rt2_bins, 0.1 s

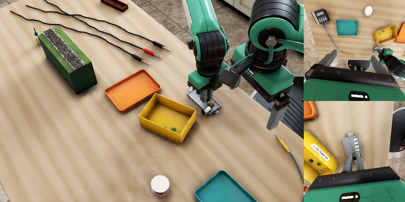R 604 -4 33, -1 0 -100, -99 -14 1, 13. L 667 234 308, 0 0 -100, 0 -100 0, 110. Camera 1021 541 886, -25 -57 -79, -88 47 -7

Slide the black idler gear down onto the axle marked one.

0 128 128 127 128 128 128 235 128 128 128 128 128 128 0
